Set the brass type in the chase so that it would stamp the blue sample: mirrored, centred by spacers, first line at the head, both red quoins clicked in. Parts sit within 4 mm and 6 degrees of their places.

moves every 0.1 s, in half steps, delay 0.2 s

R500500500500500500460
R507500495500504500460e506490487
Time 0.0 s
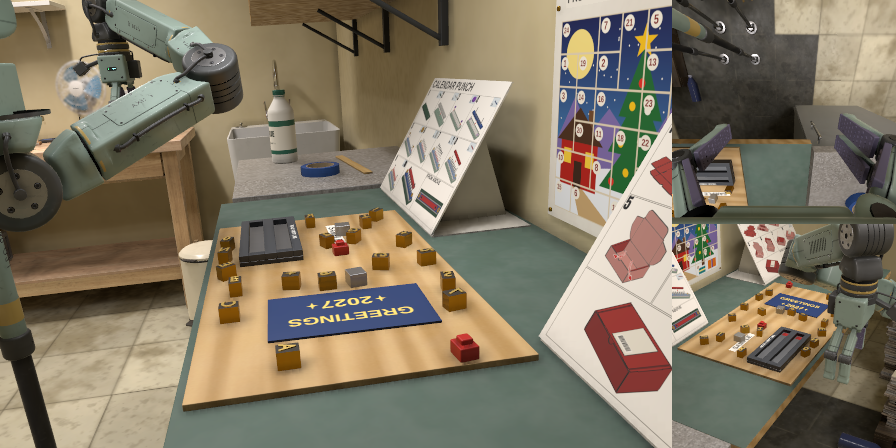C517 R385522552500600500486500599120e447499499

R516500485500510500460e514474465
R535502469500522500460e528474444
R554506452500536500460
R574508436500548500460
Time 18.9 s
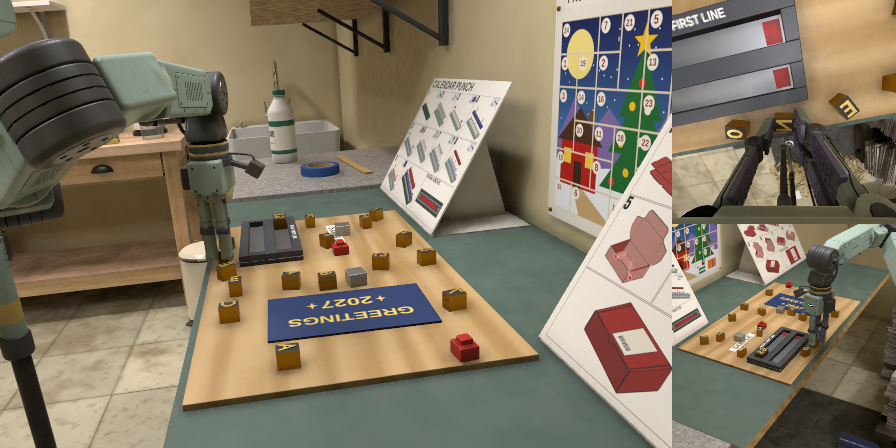C517 R448566469500600500494500400025e437501379

R508452509500486500500
R516464520500466500500
R524478532500446500500
R532488543500428500500e561528544
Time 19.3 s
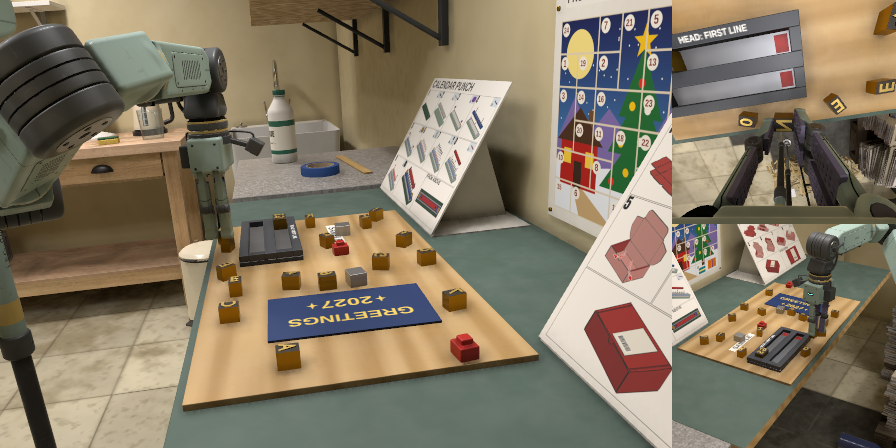C517 R449557469500600500498500400025e437499380

R540492552500412500500e569536555
R543496557500406498500e568538561
R543498559500402498500
R544502561502400502500e550524562
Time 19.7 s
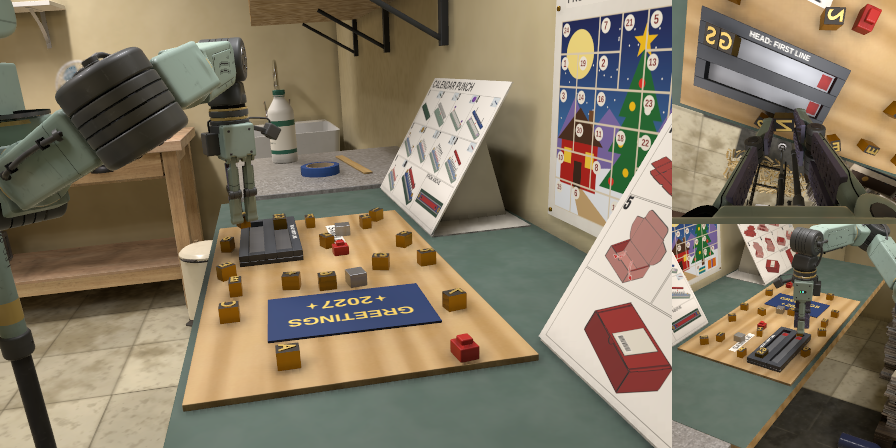C517 R457554480499600500555500417025e448504389

R543504559503402506500e536508554
R540504552505410507500e532512553
R532506543504424509500e527508548
R524508532502444510500e517496536
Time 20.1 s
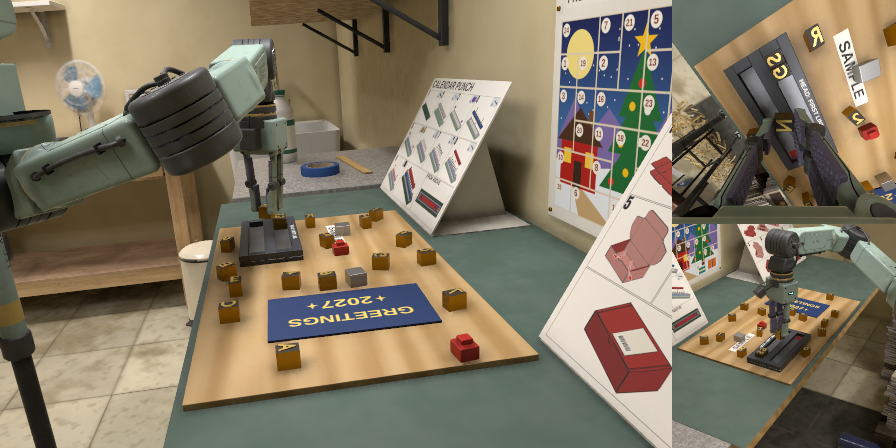C517 R466554493496600500597504475025e460509403

R516508520502464510500e511496528
R506514513501480508500e509508519
R500526512501492504500
R500526510
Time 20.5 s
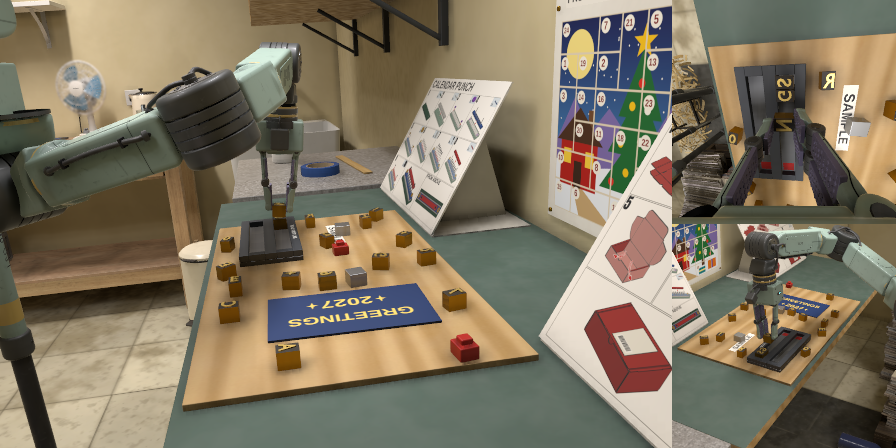C517 R471556499489599499599511512025e464510411

hold
hold
hold
R500502502
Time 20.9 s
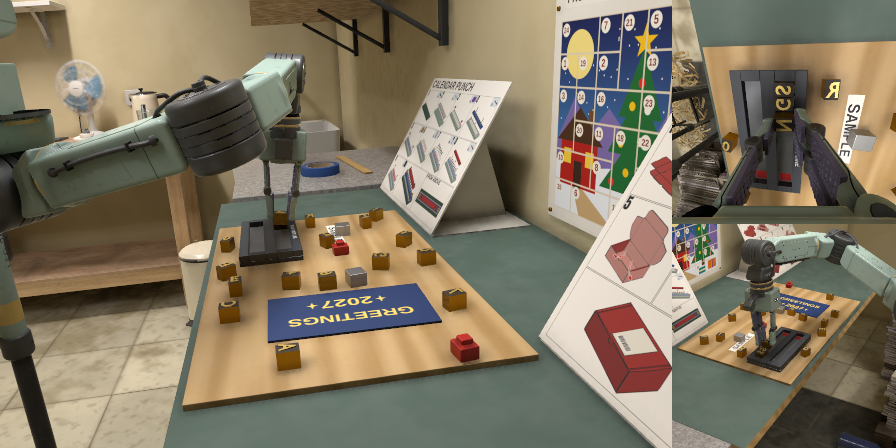C517 R471560501488599498598512514025e465512413

R501504506
R501506506
R501508504
R498510502501500496500
R498510502502500489500
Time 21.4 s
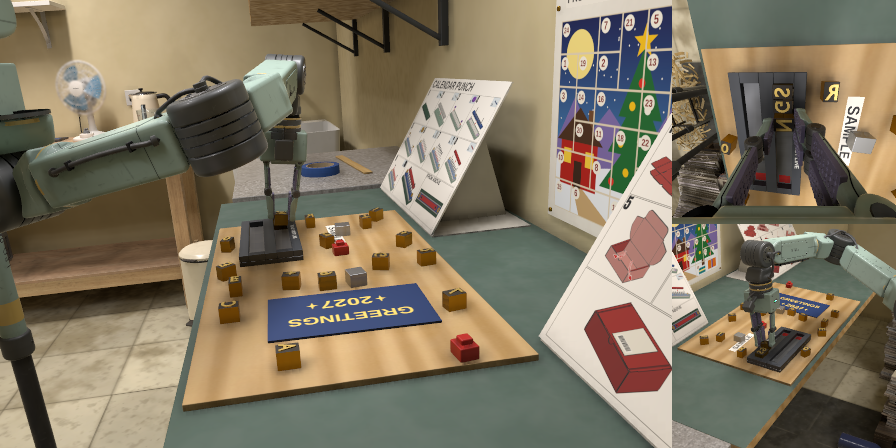C517 R471561501488599498598512514025e466512414

R498510500501500486500
R498508500501500484500
R498508500502500487500
hold
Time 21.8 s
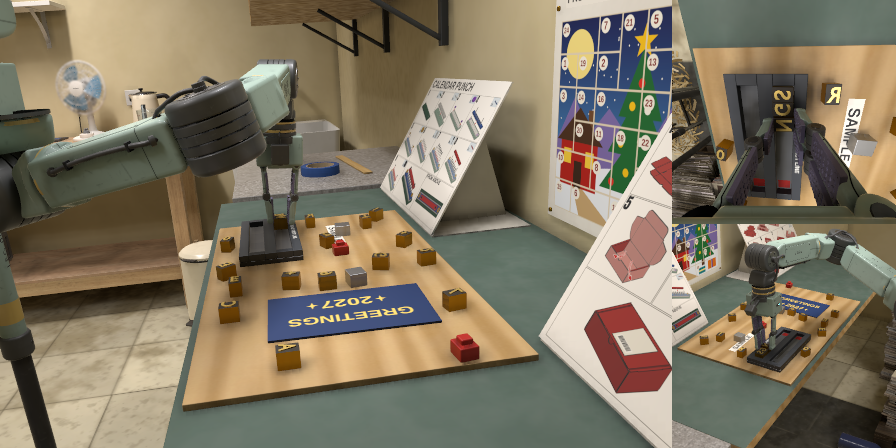C517 R470563502494600499599506514025e465512413

hold
hold
R500500500500500500510
R500500500500500498506
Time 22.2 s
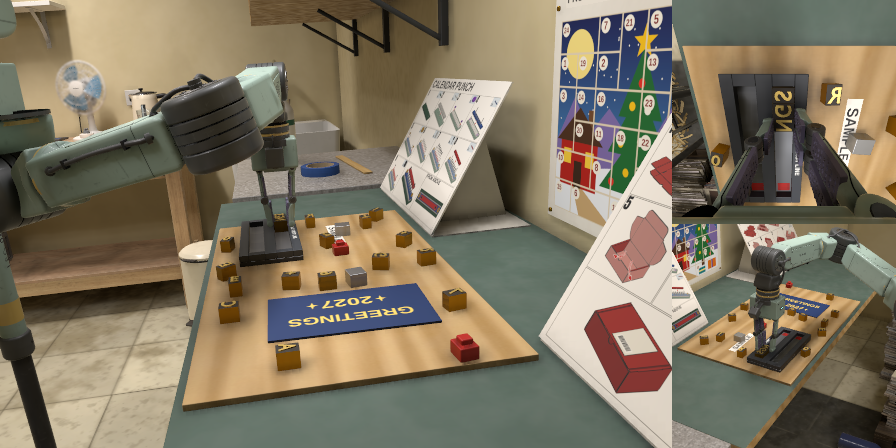C517 R470564502499600500599501514025e465511412

hold
hold
R500492500
R500476500
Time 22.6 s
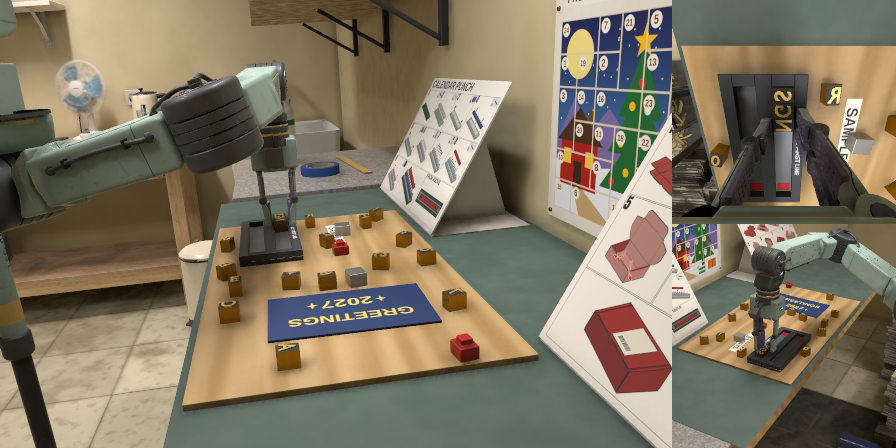C517 R470564502500600500599500514031e465511412

R506466501500498500503
R519468505500494500500
R539478511500484500500
R562486519500472500500
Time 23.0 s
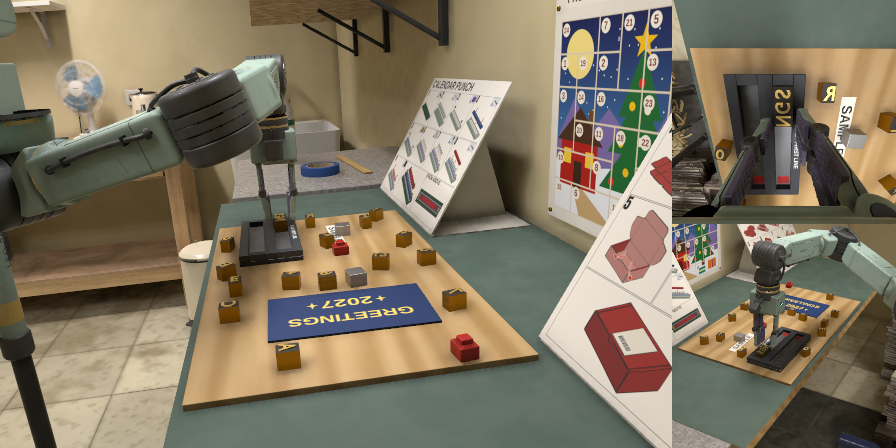C517 R470561502500600500599500514031e464509412

R584490527500462500500
R603494532500454500500
R612498535500450500500
R614504536500450498500
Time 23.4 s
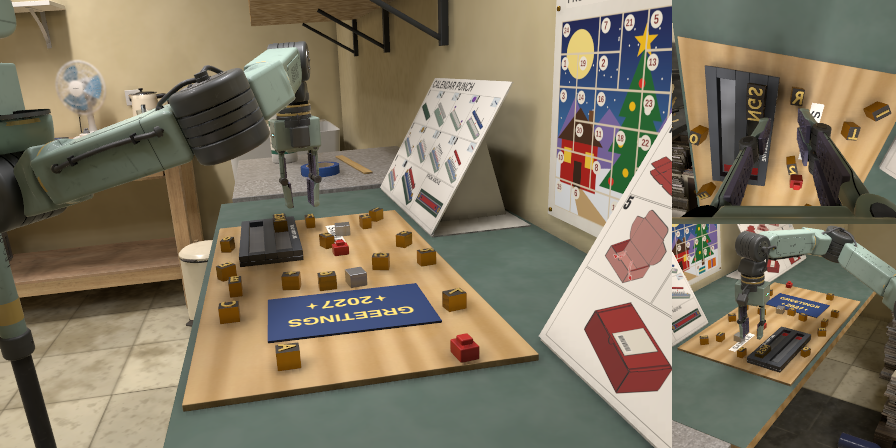C517 R483556506500600500594500533034e467510418

R606508534500454498500
R588510527500460498500
R564516519502470498500
R541528513501482496500
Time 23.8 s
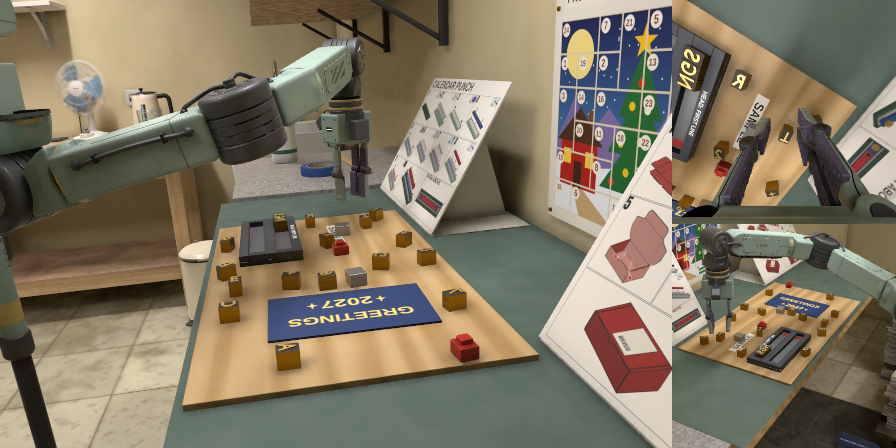C517 R507556514499600500577501564034e471513433

R524528508501490496500
R509514503500496498500
hold
hold
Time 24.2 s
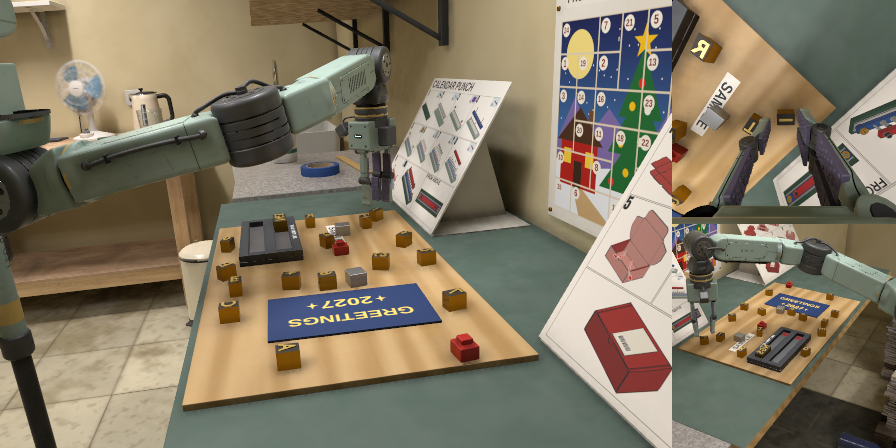C517 R517561517500600500565500576034e472515440

hold
R500512502
R500524502500498500500
R500526500
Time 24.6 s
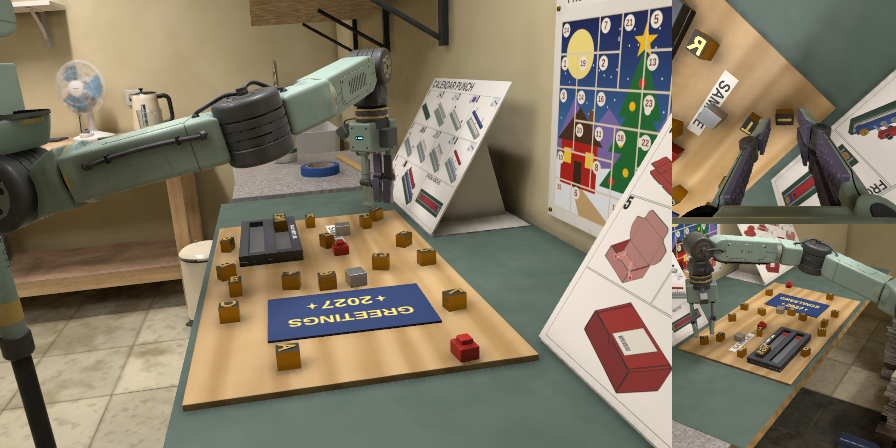C517 R517561517500600500565500576034e472516440

R500520500500500500488
hold
R500502500
hold
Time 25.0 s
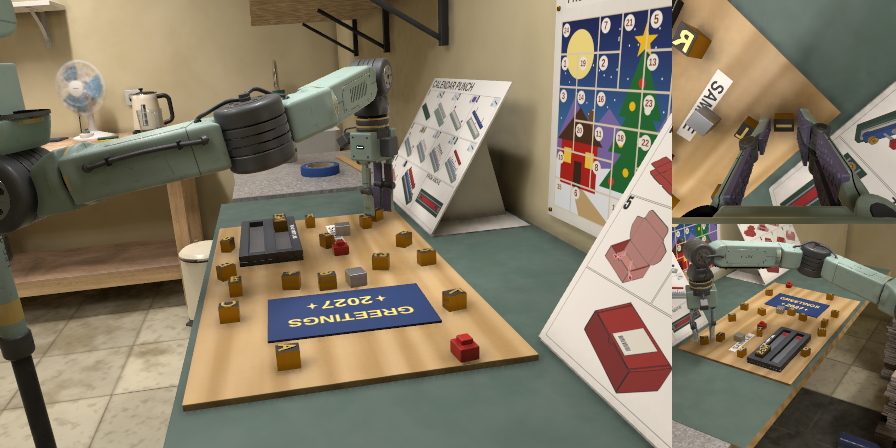C517 R517566517500600500564500576034e472518440

hold
hold
R500496500500500500496
R500476500
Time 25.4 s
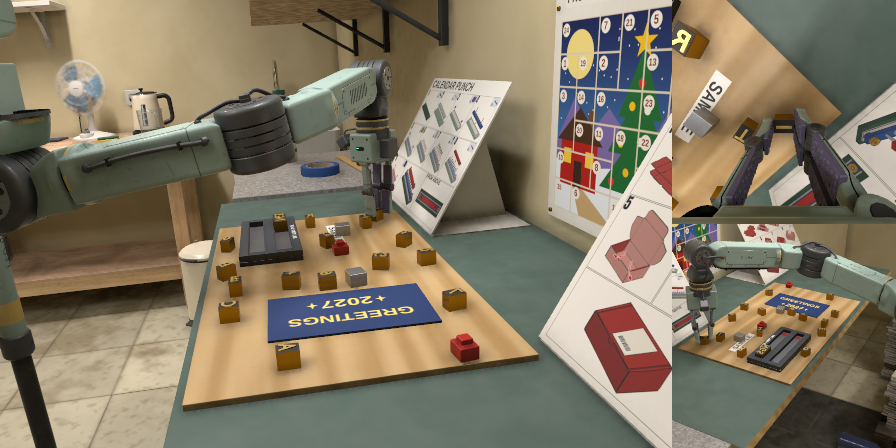C517 R517566517500600500565500576025e472518440

R498456498
R489448494500504500500
R475456488500512500500
R453468476500522500500
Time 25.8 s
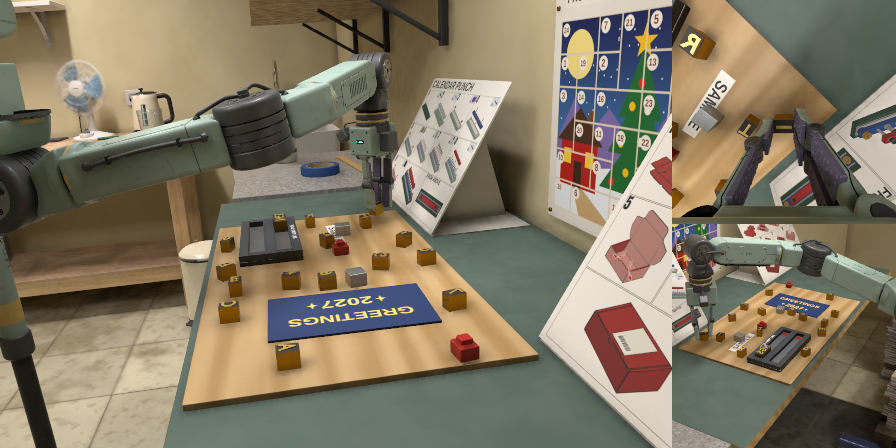C517 R517562517500600500565500576025e472516440

R431478466500532500500
R409486456500542502500
R396492452501550504500
R391500449497552507500
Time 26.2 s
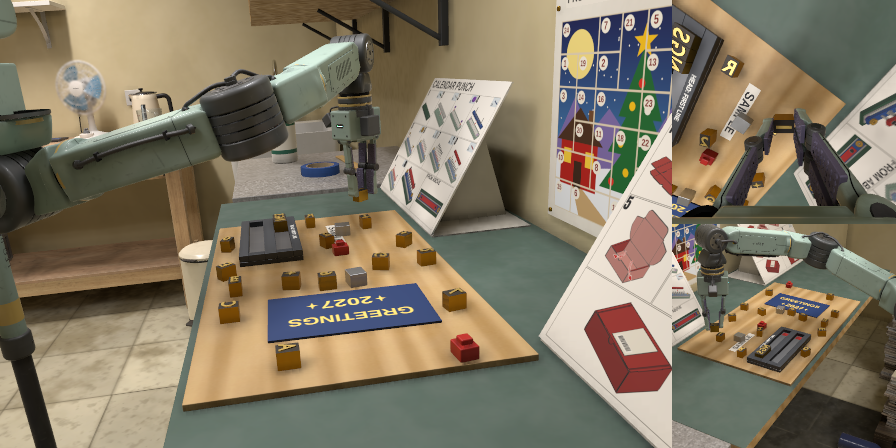C517 R507554512501600500576499565025e470511431

R389504447496552511500
R407508456496544513500
R429510466496534513500e485504460
R449512477496524513500e494514477
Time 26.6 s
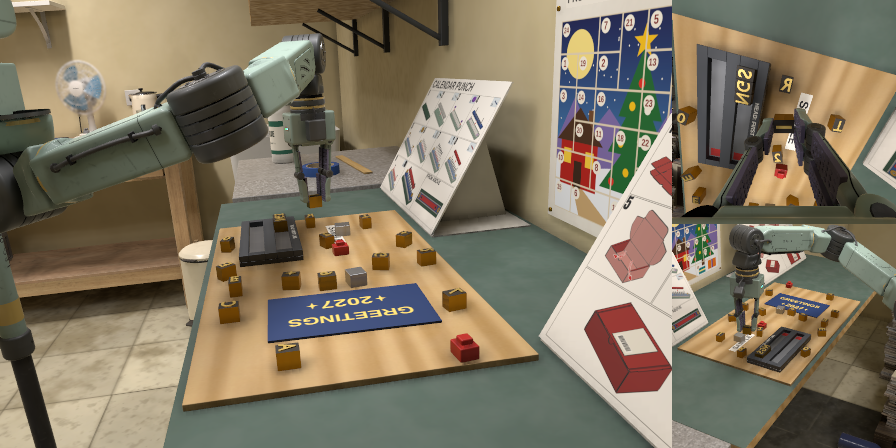C517 R484554501498600499594502533025e465509414

R469514485498514513500e498514488
R486522499499506508500
R494530509
R497520509
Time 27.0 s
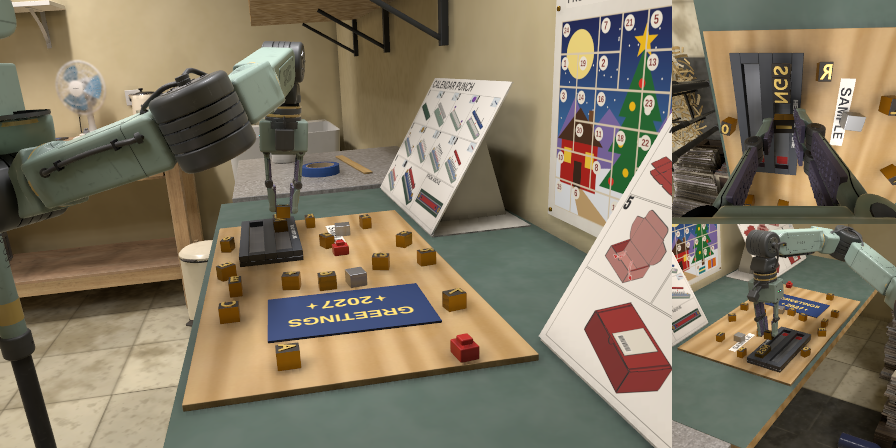C517 R472556495489599498598511514025e463510408

hold
hold
R500500502
R501502506
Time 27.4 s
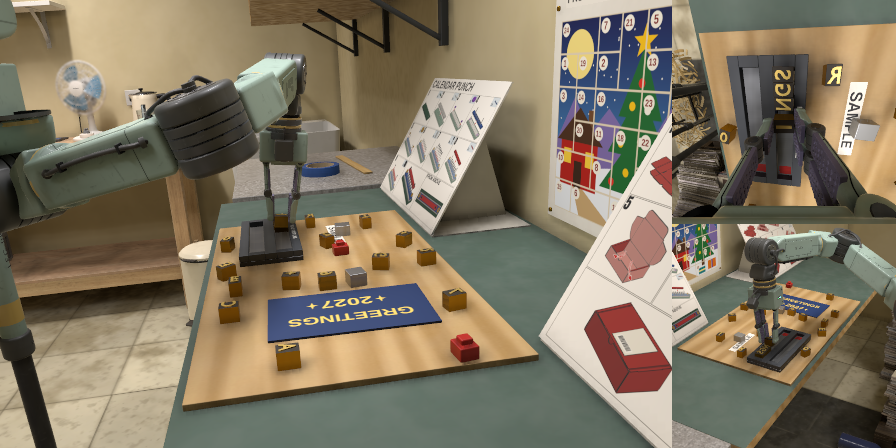C517 R471560496488599498598512514025e464512409

R499504508
R501508506
R501510504
R498510500501500494500
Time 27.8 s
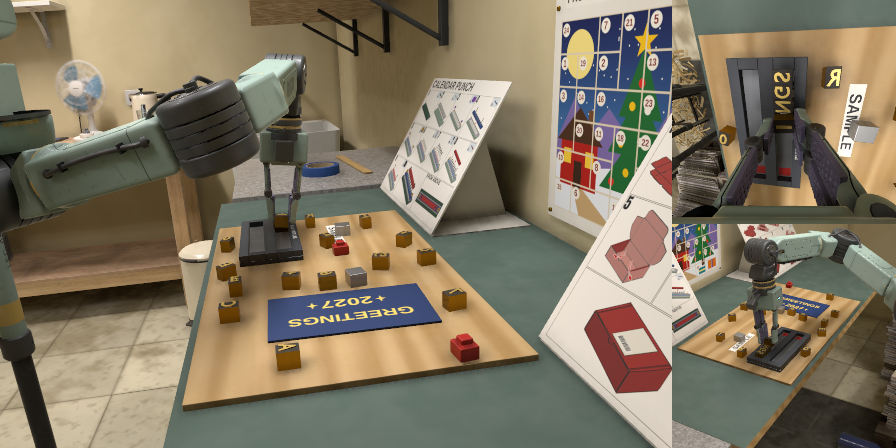C517 R471561497488599498598512514025e464512410

R498512500501500486500
R498508498503500483500
R498506500503500485500
R500506500
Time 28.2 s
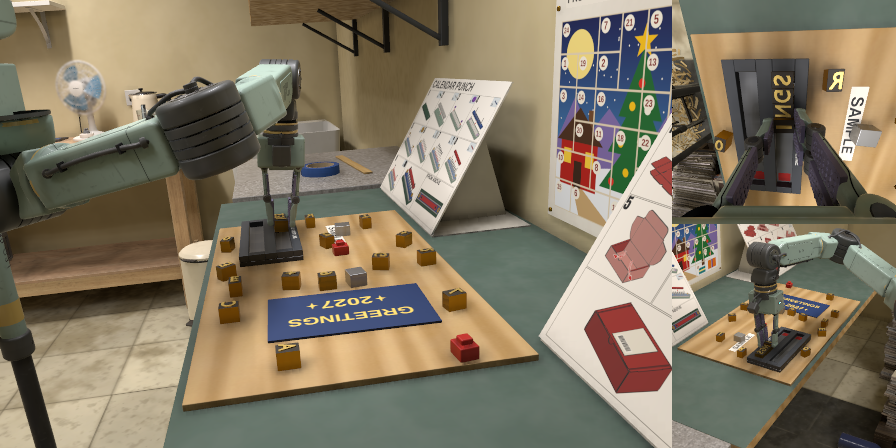C517 R471563498493600499599507514025e464512409

R500502500500500498500
hold
hold
R502500500500500500510
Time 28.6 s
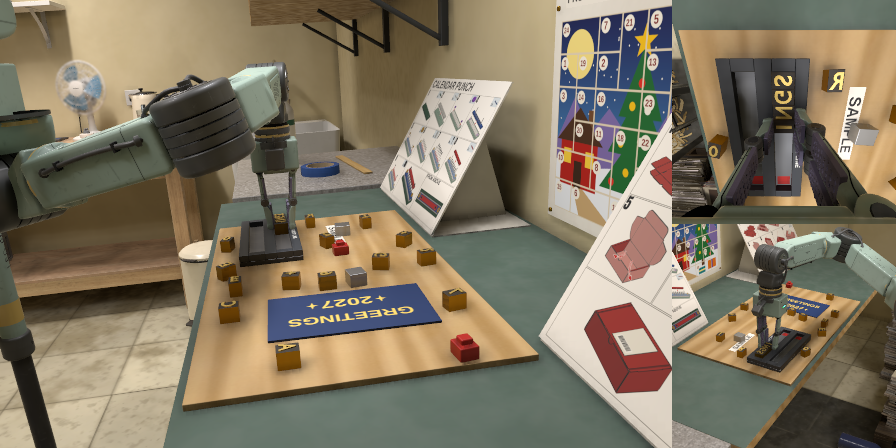C517 R470564498500600500599500514025e463511408

R502500500500500500506
R500500500
hold
R498490500
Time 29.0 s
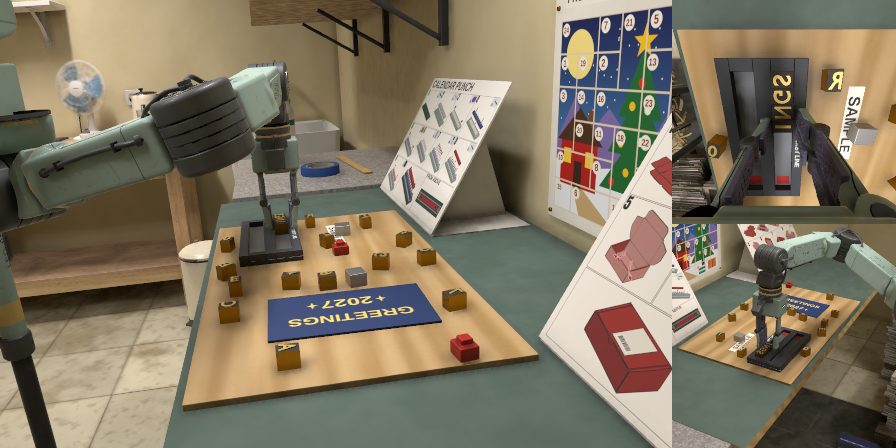C517 R471564498500600500599500514031e463511408

R500476500
R506468501500506500503
R517472503500518500500
R532478506500536500500
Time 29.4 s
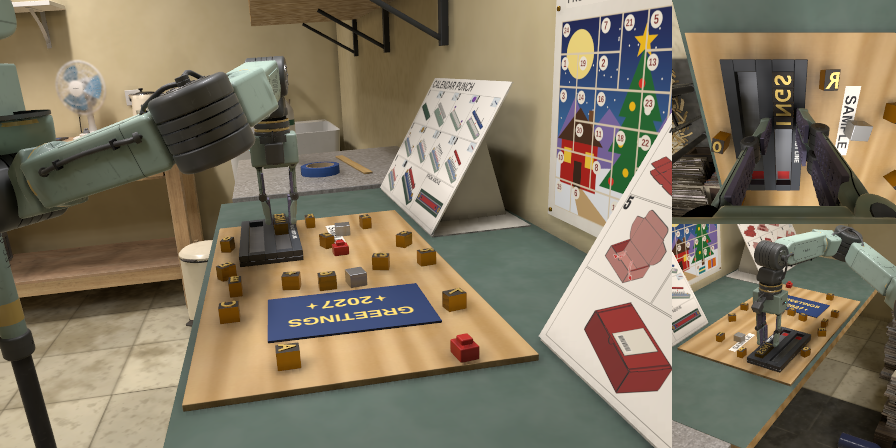C517 R471561498500600500599500514031e463510408

R550486509500556500500
R570492514500576500500
R586494517500594500500
R595498519500602498500
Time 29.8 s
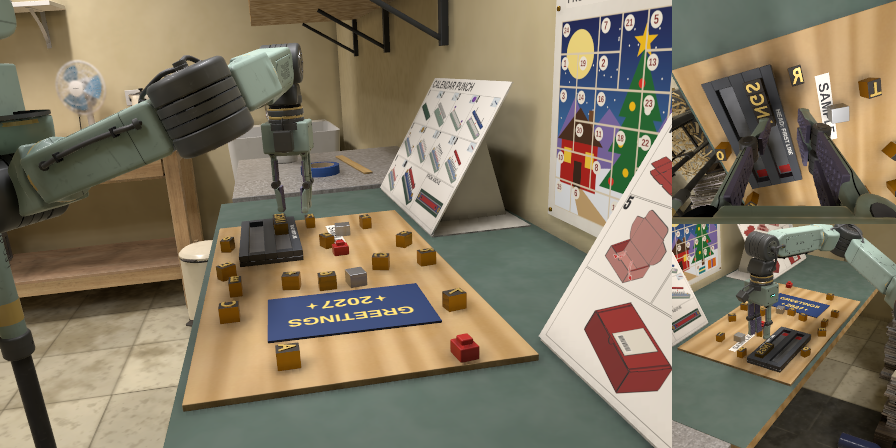C517 R479557499499600500598501481034e462506410

R597502519500604498500
R588506516500596498500
R572508513500578498500
R555514510500560498500
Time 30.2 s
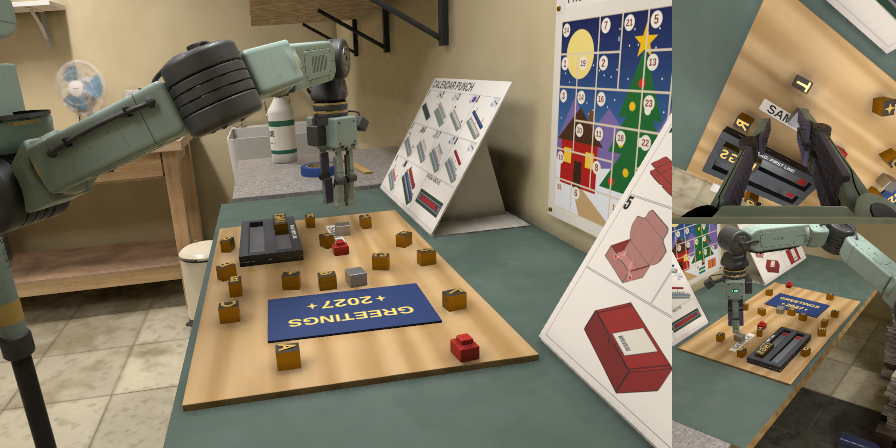C517 R499556503499600500559500419034e464502419

R534526506500538498500
R519526503500520498500
R506514501
hold
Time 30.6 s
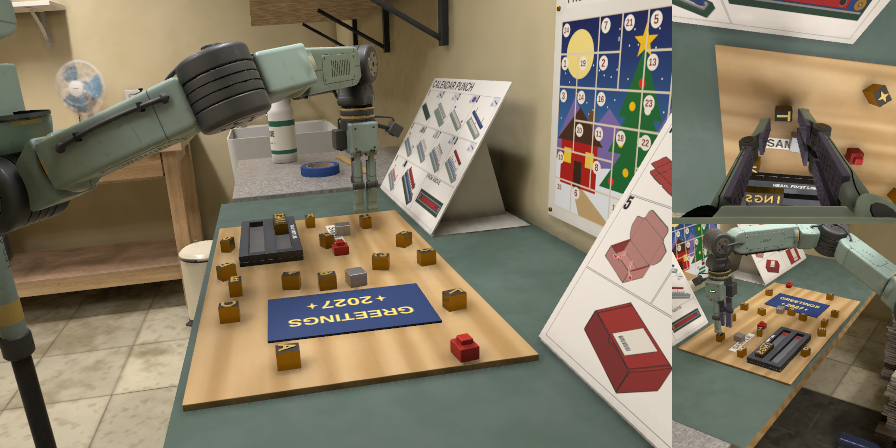C517 R510560505499600499523500403034e466502426

hold
hold
R500512500
R498524500500502500500
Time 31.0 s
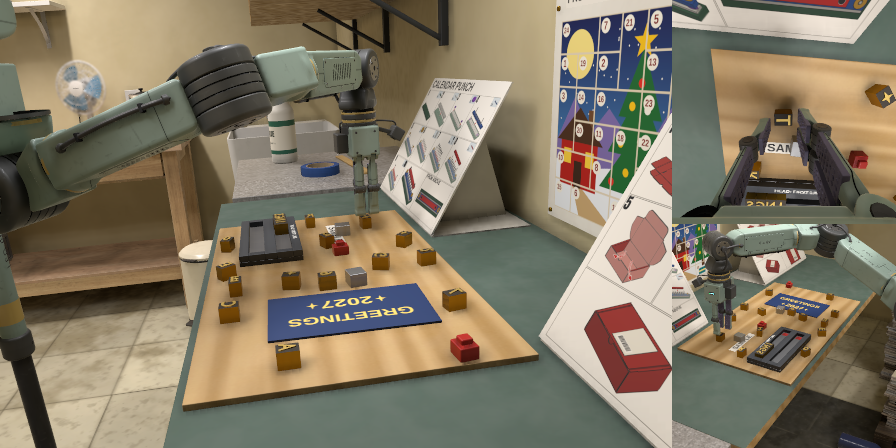C517 R510561505500600500522500402034e466503426

R498526500
R500518500500500500488
hold
hold
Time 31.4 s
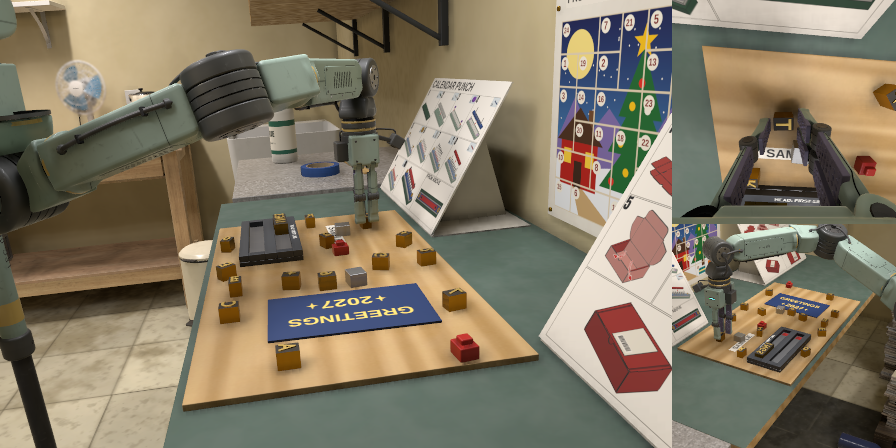C517 R510566505500600499521499402034e467504426

hold
R500498500
R500478500
R498456500502498500496
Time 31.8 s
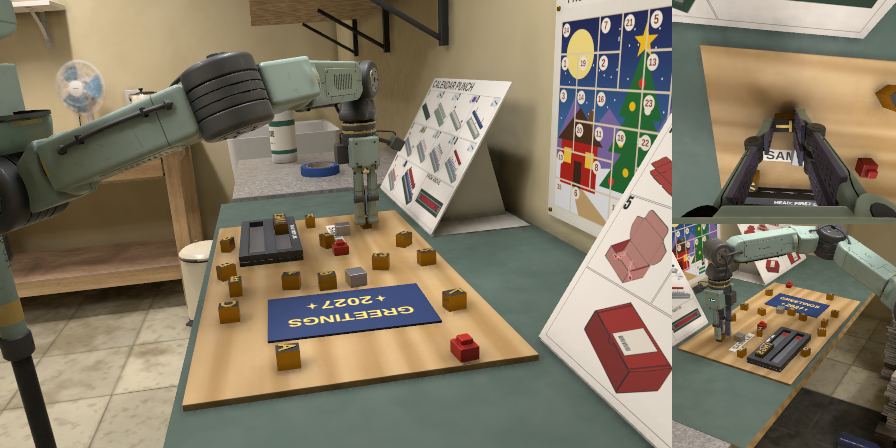C517 R510566505500600500521500402025e467505426

R489450498502488500500
R480456491500476500500
R461468485498456500500
R443482476498434500500
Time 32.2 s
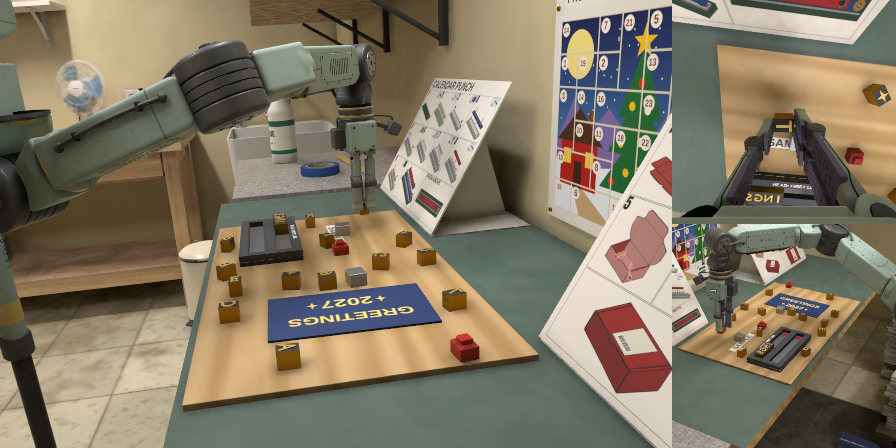C517 R508558505500600500528500404025e466502425

R425490469500414500500e485510442
R412494465500400502500e487520439
R408500466501396506500
R410504465502396510500
